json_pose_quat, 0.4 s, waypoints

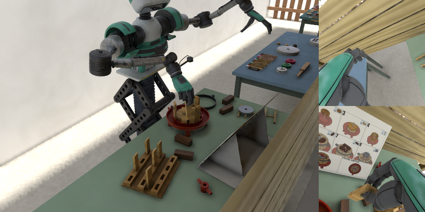R 442 -201 1018, 9 8 -99, 91 -41 5, 5, tips 14 35 124, 24 55 126, 6 55 125, -10 43 56, -22 42 51. L 485 457 1193, -1 0 -100, -94 -34 1, 96, tips 15 32 111, 21 -125 111, 4 -125 113, -12 -126 108, -30 -122 88. Base. Camera 1065 -1177 1695, -54 66 -52, 78 62 -3
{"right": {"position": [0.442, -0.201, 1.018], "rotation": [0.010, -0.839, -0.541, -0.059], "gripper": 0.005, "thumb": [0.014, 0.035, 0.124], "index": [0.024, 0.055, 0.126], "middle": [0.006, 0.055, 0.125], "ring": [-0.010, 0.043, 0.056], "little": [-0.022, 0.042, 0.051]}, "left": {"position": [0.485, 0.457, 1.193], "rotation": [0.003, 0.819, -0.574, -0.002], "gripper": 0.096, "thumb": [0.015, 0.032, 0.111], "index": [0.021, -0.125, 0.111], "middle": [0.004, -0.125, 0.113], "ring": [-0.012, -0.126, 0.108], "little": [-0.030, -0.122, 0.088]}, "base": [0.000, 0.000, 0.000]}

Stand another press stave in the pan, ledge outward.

{"right": {"position": [0.364, -0.066, 1.081], "rotation": [0.012, -0.913, -0.402, -0.069], "gripper": 0.000, "thumb": [0.018, 0.061, 0.113], "index": [0.021, 0.041, 0.120], "middle": [0.005, 0.044, 0.118], "little": [-0.022, 0.042, 0.050]}, "left": {"index": [0.021, -0.125, 0.112], "middle": [0.004, -0.125, 0.112], "ring": [-0.012, -0.127, 0.109]}}
